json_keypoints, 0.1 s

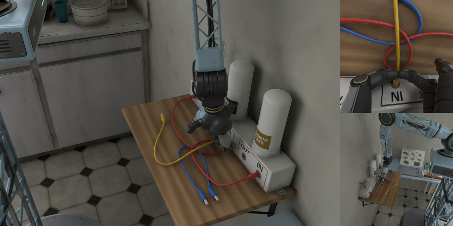R 656 -34 906, 21 19 -96, -24 96 14, 0, tips 0 -8 157, 30 104 172, 0 10 160, -30 104 172. Camera 329 -821 1649, 16 78 -60, 98 -20 0
{"arm": {"points": [631.2, -56.8, 1021.5, 658.5, -44.0, 904.9, 653.7, -24.8, 907.6], "thumb": [0.0, -7.9, 157.3], "index": [30.3, 104.2, 171.6], "middle": [0.0, 9.8, 160.1], "ring": [-30.3, 104.5, 171.5]}}

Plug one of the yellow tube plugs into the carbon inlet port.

{"arm": {"points": [632.3, -57.0, 1022.4, 659.5, -44.2, 905.8, 654.7, -24.9, 908.5], "thumb": [0.0, -16.5, 156.3], "index": [30.3, 119.4, 161.5], "middle": [0.0, 12.8, 157.1], "ring": [-30.3, 120.7, 160.9]}}
